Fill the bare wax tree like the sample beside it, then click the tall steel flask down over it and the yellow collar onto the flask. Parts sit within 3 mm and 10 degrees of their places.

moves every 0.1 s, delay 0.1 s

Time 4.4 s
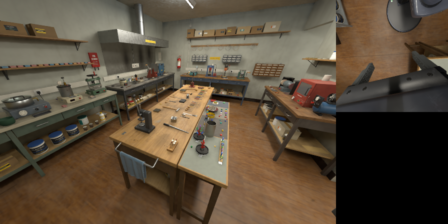C527 R626595279500600500403500524110e547534249

hold
B500499501
B501496503
B503492506
B505488509
B506484512
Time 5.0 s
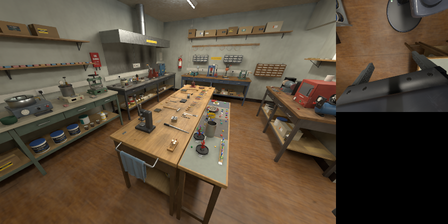C527 R626595279500600500403500524110e547534249

B507480514
B508476517
B509473520
B511469524
B513466526
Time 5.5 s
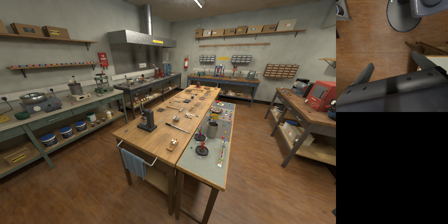C527 R626595279500600500403500524110e546534249

B514463528
B515459531
B516456533
B517453535
B519450537
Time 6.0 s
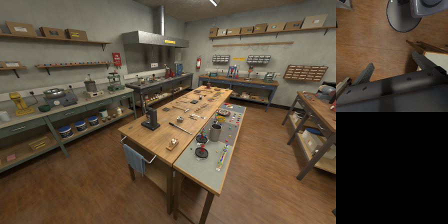C527 R626595279500600500403500524110e545534249

B520448539
B521445542
B521443543
B522440545
B523439545
